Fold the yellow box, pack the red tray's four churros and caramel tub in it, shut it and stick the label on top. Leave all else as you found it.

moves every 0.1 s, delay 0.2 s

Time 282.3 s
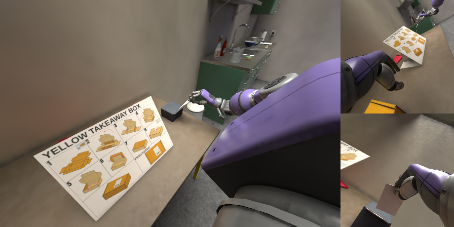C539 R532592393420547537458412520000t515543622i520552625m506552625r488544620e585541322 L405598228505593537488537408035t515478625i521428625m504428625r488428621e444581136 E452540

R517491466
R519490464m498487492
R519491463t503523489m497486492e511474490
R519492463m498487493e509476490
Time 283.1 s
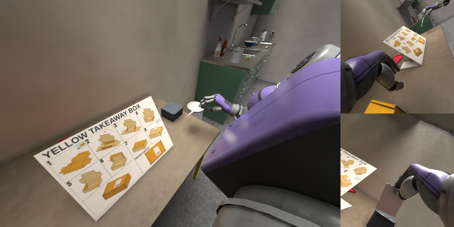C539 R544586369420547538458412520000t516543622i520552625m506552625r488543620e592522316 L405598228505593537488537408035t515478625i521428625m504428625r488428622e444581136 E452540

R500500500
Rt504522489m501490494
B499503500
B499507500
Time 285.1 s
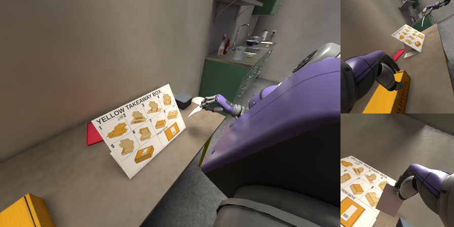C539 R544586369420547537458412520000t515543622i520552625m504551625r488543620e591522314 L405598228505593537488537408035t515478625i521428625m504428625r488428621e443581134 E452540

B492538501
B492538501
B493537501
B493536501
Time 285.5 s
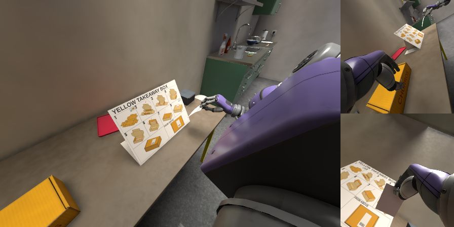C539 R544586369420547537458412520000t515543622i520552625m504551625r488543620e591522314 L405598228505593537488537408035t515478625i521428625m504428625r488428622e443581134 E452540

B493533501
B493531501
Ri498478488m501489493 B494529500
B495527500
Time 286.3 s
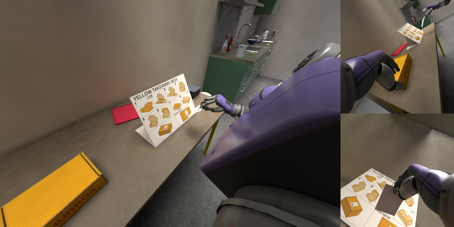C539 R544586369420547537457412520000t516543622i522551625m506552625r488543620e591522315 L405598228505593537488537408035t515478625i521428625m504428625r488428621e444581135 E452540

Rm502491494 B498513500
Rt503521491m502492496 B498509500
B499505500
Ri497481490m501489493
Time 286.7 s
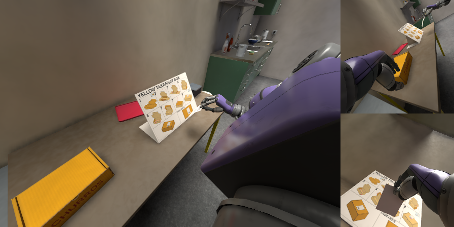C539 R544586369420547537457412520000t515542622i522551625m504551625r488543620e592522315 L405598228505593537488537408035t515478625i521428625m504428625r488428621e444581136 E452540

hold
hold
Rm502491495
hold
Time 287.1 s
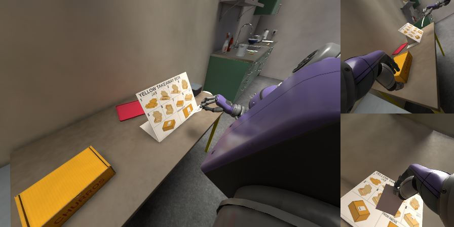C539 R544586369420547537458412520000t515542622i522551625m503551625r488543620e592522315 L405598228505593537488537408035t515478625i521428625m504428625r488428621e444581136 E452540

hold
Rm501489493
E509501
E533505
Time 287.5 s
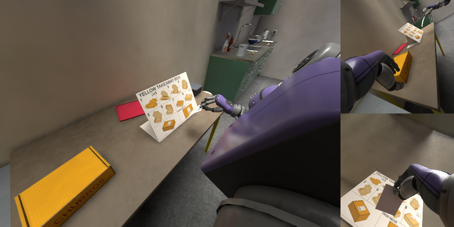C539 R544586369420547537457412520000t515542622i522551625m503552625r488543620e592522316 L405598228505593537488537408035t515478625i521428625m504428625r488428622e444581136 E452540

Rm503493496 E566510
E599515
E623519
Rt502520491m502489494 E635520
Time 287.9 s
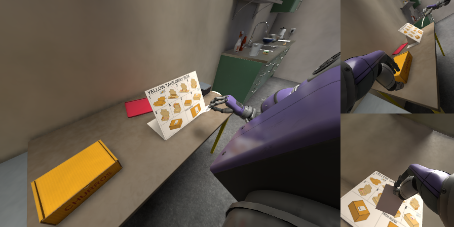C541 R567586360428547550462412527000t515542622i522551625m502551625r488543620e605522299 L406597244511593535472537411035t515478625i521428625m504428625r488428622e429580147 E462541

E633520
E616518
E586513
E549508
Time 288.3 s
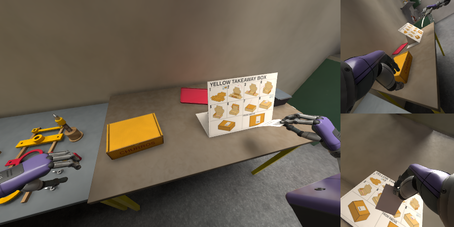C546 R626584305466547581482412543000t516542622i522551625m503552625r488543620e626520233 L428596293528593524429537440035t515478625i521428625m504428625r488428621e396579199 E494546

Ri497482490
Rt501519491i497481490
Rt501518491i497482490
Rt501519491i498480489
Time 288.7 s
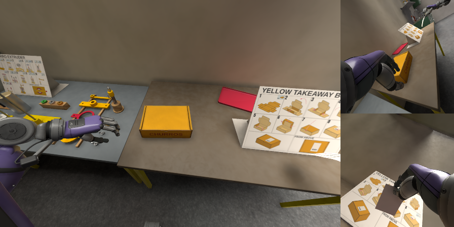C548 R640583274485547587492412546000t515542622i522551625m503551625r488543620e624519205 L445595308533593517418537457035t515478625i521428625m504428625r488428621e392578223 E507548

hold
Rt501518491i499482490
R494500502t502519491i499479489 Lt500496500i500503500m500504500r500504500
R475500508i499478488 Li500504500m500505500r500505500
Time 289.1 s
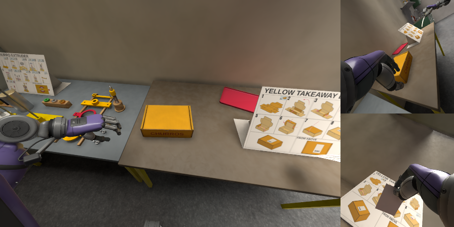C548 R640583274485547587492412546000t515542622i520551625m503551625r488543620e623519205 L445595308533593517417537458035t515478625i521428625m504428625r488428621e392578224 E507548

R457500514t503519492i500477488 Li500504500
R450499516500499500500 Lt501494499m500501500
R449500516t502520492i498480490 Lt500499500i500500501m500501500
R451500515501499500500 Li500501500
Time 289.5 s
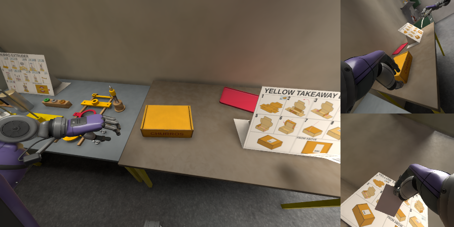C548 R627583278485547587492412546000t515541622i521550625m503551625r488543620e623516204 L445595308533593517417537458027t515474624i521432625m504432625r488432621e392578224 E507548

R450500516
R450500516
R449500516
R450500516500499500500
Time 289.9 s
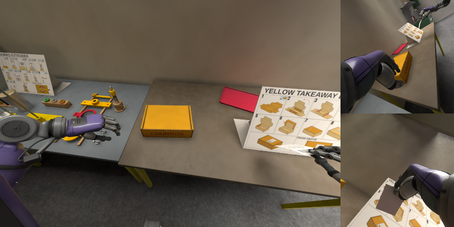C548 R606583286485546587492411546000t515542622i521551625m503551625r488543620e623518205 L445595308533593517417537458025t515473624i521433625m504433625r488433621e392578224 E507548

R451500516
R451500518500498500500
R453500520
R453501522
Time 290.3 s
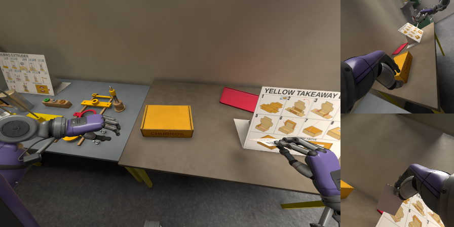C548 R584583293484546587492411546000t515542622i521551625m503551625r488543620e624527208 L445595308533593517417537458025t515473624i521433625m504433625r488433621e392578224 E507548

R453501524501499500500
R453500525
R454500526e491543528
R456501528500499500500
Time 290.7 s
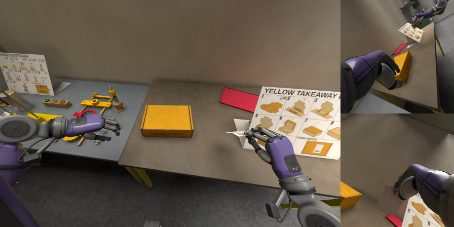C548 R563584303483545587491411545000t515542622i521551625m503551625r488543620e624544216 L445595308533593517417537458025t515473624i521433625m504433625r488433621e392578224 E507548

R456501530
R457501530
R458501529501499500500
R457501530i498479489m502489493e471533538
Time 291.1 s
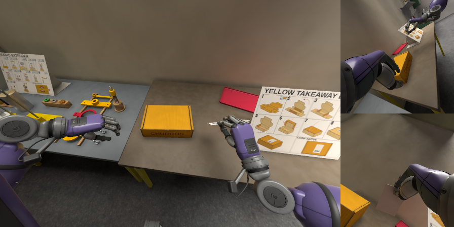C548 R544584316482545587491411544000t515542622i521551625m503551625r488543620e616562230 L445595308533593517417537458025t515473624i521433625m504433625r488433621e392578224 E507548

R458501530e469527538
R458501530e466524536
R457501530500499500500t502521491i498479488m503491494e463521535 L502500503500500501500
R458501530e463517533 L510501514499501503500
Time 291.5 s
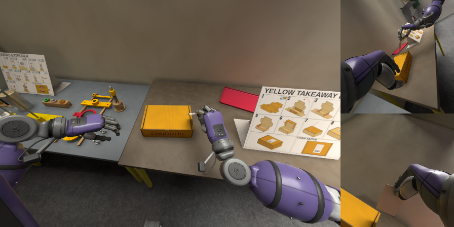C548 R526584329481544588490410543000t515541623i521551625m502550624r488543620e603575247 L445595308533593517417537458025t515473624i521433625m504433625r488433621e392578224 E507548

R458501530e461513531 L517502524498502505500
R457502531e459510530 L520502528497503505500
R462505527500499500500 L520502528497503505500
R473513517 L520501528498502506500
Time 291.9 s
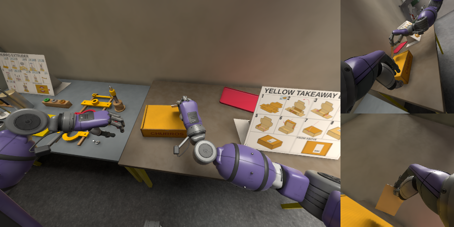C548 R507585343480544588490410543000t515541623i521550625m502551624r488543620e586581261 L450596315528595514415532459025t515473624i521433625m504433625r488433621e389575237 E507548

R486520507 L520501528498502506500
R496523498499500500500 L521501527498503505500
R501521493498500500500 L521501527498503505500
R504519490497500499500 L520502527498502506500
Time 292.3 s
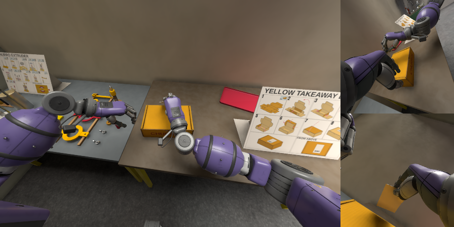C548 R497590349480544587490410543000t515541623i521550625m502551624r488543620e577584264 L457596326521597510411523461025t515473624i521433625m504433625r488433621e391574252 E507548

R504518489496500499500 L520502527498502506500
R504517487495500499500 L520501527498503505500
R503517487494500499500e506501494 L520501528498503505500
R503515488495500499500 L520502528499502506500
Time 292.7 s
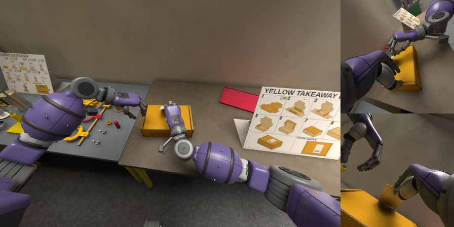C548 R498599345480549585489413548000t515541623i521550625m502551624r488543620e578587260 L467597339512599505408513464025t515473624i521433625m504433625r488433621e404575273 E507548

R503514488496500499500 L520502528498502506500
R503513487496500499500t501521491m503489494 L520502527498502506500
R503510489496500499500 L518501524499502505500
R502506494 L510501513
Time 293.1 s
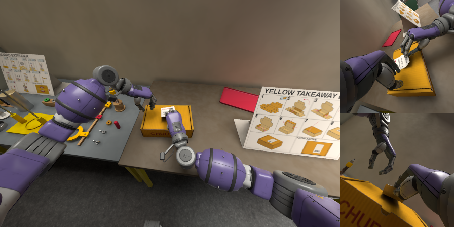C548 R499606339481555581488417554000t515541623i521550625m502551624r488543620e580588257 L476598351504600501405504468025t515473624i521433625m504433625r488433621e416572287 E507548

Rm502488492r500499499 L502500504500500501500
L499500500
hold
Rm503491495r501498499
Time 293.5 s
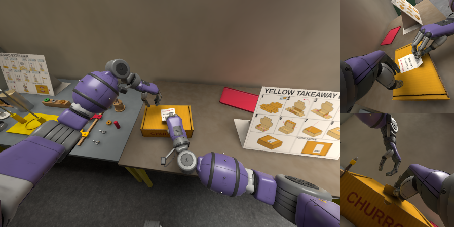C548 R500608337482557580487418556000t515541623i521550625m502550624r488544620e581588256 L479599356500600500405500469025t515473624i521433625m504433625r488433621e421571290 E507548

hold
hold
Rm502490494
L504501500500501500500
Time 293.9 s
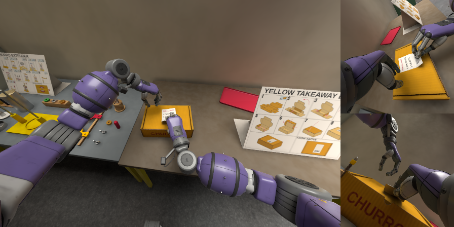C548 R500608337482557580487418556000t515541623i521550625m503551624r488544620e581588256 L479599356500600500405500469025t515473624i521433625m504433625r488433621e420571290 E507548

L520505500500503500500
L537509501500505500500
L543511501500505500500
L538512500500504500500
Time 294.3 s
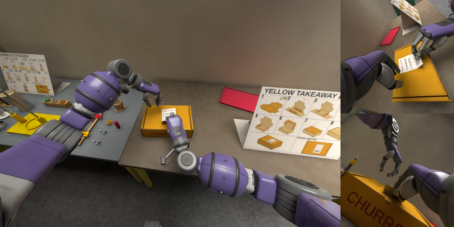C548 R500608337482557580487418556000t515541623i521550625m502550624r488543620e581588256 L485600355500600500404500472025t515473624i521433625m504433625r488433621e426572292 E507548

L525518499500503500500
L511520500
L503517500
Rt500522490r501497498 L500514500
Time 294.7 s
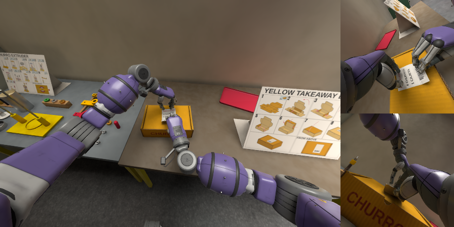C548 R499608337482557580487418556000t515541623i521550625m502550624r488543620e581588256 L498607355500600499403499477025t515473624i521433625m504433625r488433621e434574294 E507548

L499512500
L499512500
hold
Lm500498501
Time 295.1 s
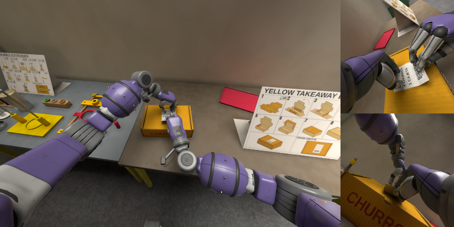C548 R500608337481557580487418556000t515541623i521551625m502550624r489543620e581588257 L499611356501600500403501477024t515473624i521434625m504435624r488433621e435575293 E507548

Li500498501
Lm500497502
Rt500515494i498484493m502493497r500498499
Rt500505498i499495498m501498499r500499500 Lm499496502
